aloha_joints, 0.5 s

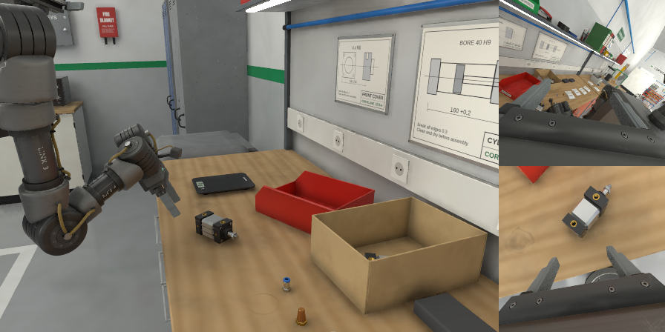R joints -1 -6 11 125 -62 -114 -86, 399 -290 95, 28 -34 -90, -77 -63 0, 88. L joints 74 36 -25 124 -52 26 -58, 398 59 649, -13 -99 -7, -95 11 30, 110. Torso joints 927. Camera -318 -935 506, 83 47 -31, 49 -87 -2
[1.284, 0.632, -0.444, 2.165, -0.903, 0.447, -1.009, 1.00, -0.018, -0.106, 0.198, 2.190, -1.088, -1.996, -1.499, 0.80, 0.927]

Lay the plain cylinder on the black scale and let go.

[1.283, 0.633, -0.442, 2.167, -0.903, 0.447, -1.007, 1.00, 0.043, -0.015, 0.138, 2.081, -1.102, -2.011, -1.163, 0.80, 0.927]
